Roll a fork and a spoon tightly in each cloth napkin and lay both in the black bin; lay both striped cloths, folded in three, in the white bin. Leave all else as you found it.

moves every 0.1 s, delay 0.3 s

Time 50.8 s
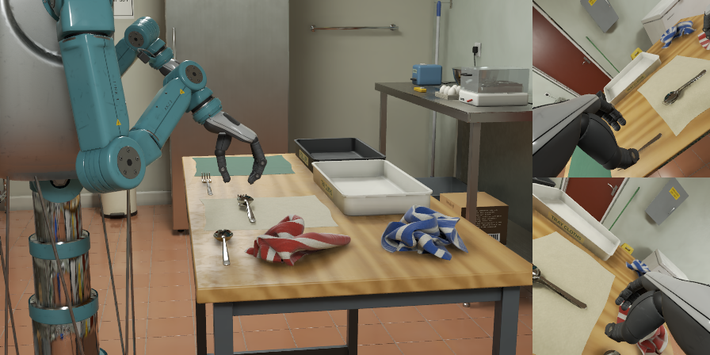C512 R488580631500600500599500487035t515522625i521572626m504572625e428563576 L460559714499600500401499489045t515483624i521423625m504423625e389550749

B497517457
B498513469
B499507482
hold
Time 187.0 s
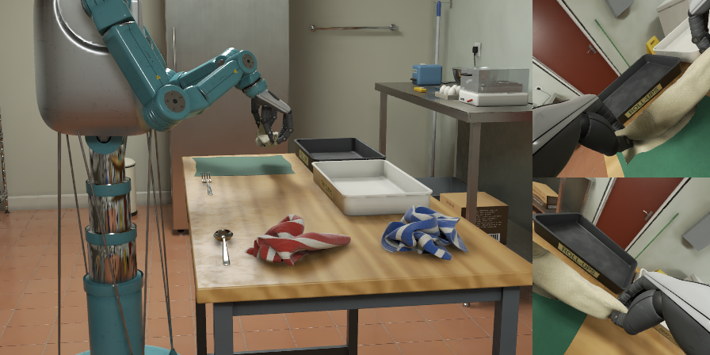C512 R512582765493600505600506505000t515541622i522556625m505557624e445554708 L505582821500600493400499492000t514464625i517450625m504452626e425555865

hold
hold
hold
hold
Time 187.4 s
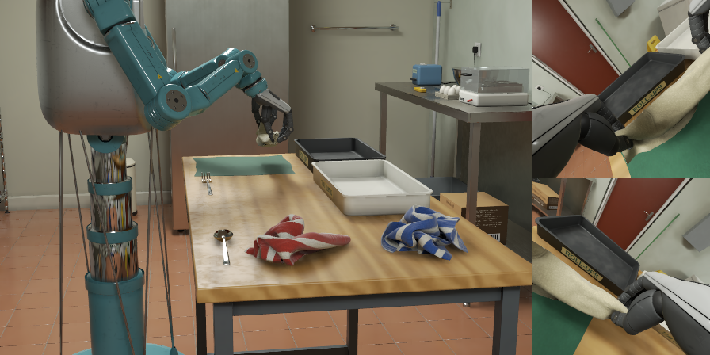C512 R512582767493600505600506505000t515541622i522556625m505557624e446554710 L506582823500600493400500492000t514464625i517450625m504452626e425555867

hold
R500499500 L500499500
Re503506501 Le503506500
R500499500e506511501 L500499500e506512501
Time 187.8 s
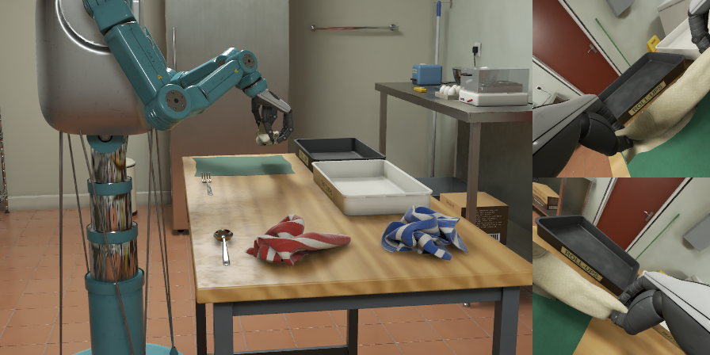C512 R512582767493600505600506505000t515541622i522556625m505557624e446554710 L506582823500600493400500492000t514464625i517450625m504452626e425555867

Re508515501 Le508515501
Re508515502 Le509515501
Re508515502 Le509515500
Re508513502 Le508514500
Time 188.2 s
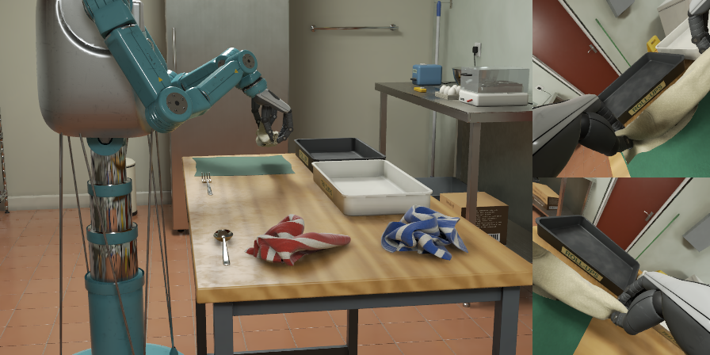C512 R512582767493600505600506505000t515541622i522556625m505557624e447558710 L505582823500600493400500492000t514464625i517450625m504452626e426559867

R500500500e507511502 L500500500e507511500
R500501500e505508502 Le505508500
hold
hold
